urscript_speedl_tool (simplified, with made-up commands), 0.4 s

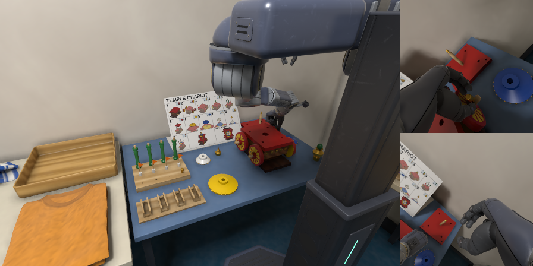R 427 223 1077, 0 100 0, -51 0 86, 24, tips 15 27 124, 24 66 126, 7 66 125, -10 40 66, -21 39 59. L 404 563 1030, 3 100 1, 11 1 -99, 24, tips 15 -27 125, 24 -66 125, 6 -66 125, -10 -41 66, -21 -39 60. Base. Camera 625, -1 49 87, 100 2 0

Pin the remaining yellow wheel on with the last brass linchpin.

right: speedl(in_tool([0.000, 0.000, 0.000, 0.00, 0.00, 0.00]), a=5)
right: rq_move(191)
right: set_thumb([0.000, 0.000, 0.000])
right: set_index([0.000, 0.000, 0.000])
right: set_middle([0.000, 0.000, 0.000])
right: set_ring([0.000, 0.000, 0.000])
right: set_little([0.000, 0.000, 0.000])
left: speedl(in_tool([-0.041, 0.008, -0.139, 0.00, 0.00, -0.01]), a=5)
left: rq_move(190)
left: set_thumb([0.000, 0.000, 0.000])
left: set_index([0.000, 0.000, 0.000])
left: set_middle([0.000, 0.000, 0.000])
left: set_ring([0.000, 0.000, 0.000])
left: set_little([0.000, 0.000, 0.000])
set_base([0.000, 0.000, 0.000])
